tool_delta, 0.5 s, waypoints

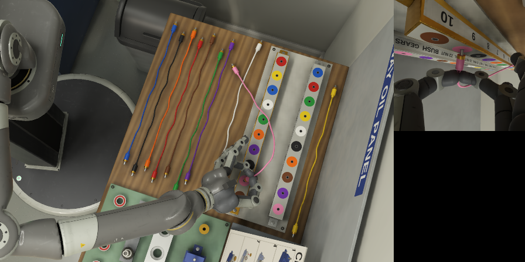R 155 1343 188, 73 56 39, -47 0 88, 0, tips 0 -12 158, 30 94 176, 0 8 161, -30 94 176. Base. Camera 1408, 0 97 23, 100 0 0

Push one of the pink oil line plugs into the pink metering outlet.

R508502486499501500500t500509495i500501500m500486491r500500500 B500500499
